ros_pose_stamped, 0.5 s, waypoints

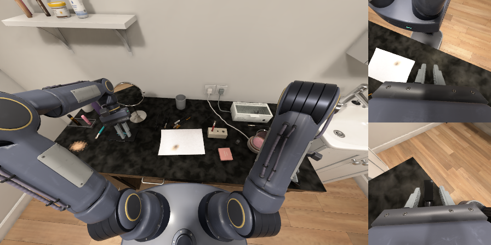R 218 -550 73, -47 -47 -75, -78 62 10, 49. L 359 277 214, -44 -25 -86, -28 95 -13, 18. Head 0 52. Camera 47 0 710, 62 0 -79, 0 -100 0
right_pose: {position: {x: 0.2182, y: -0.5501, z: 0.0731}, orientation: {x: 0.422, y: -0.835, z: 0.109, w: 0.335}}
right_gripper: {position: 0.0492}
left_pose: {position: {x: 0.3589, y: 0.2765, z: 0.2143}, orientation: {x: 0.120, y: -0.958, z: 0.098, w: 0.242}}
left_gripper: {position: 0.0185}
head: {pan: 0.000, tilt: 0.906}

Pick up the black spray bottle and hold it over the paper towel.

right_pose: {position: {x: 0.2188, y: -0.5533, z: 0.0269}, orientation: {x: 0.375, y: -0.862, z: 0.136, w: 0.312}}
right_gripper: {position: 0.0606}
left_pose: {position: {x: 0.3589, y: 0.2765, z: 0.2141}, orientation: {x: 0.120, y: -0.958, z: 0.099, w: 0.242}}
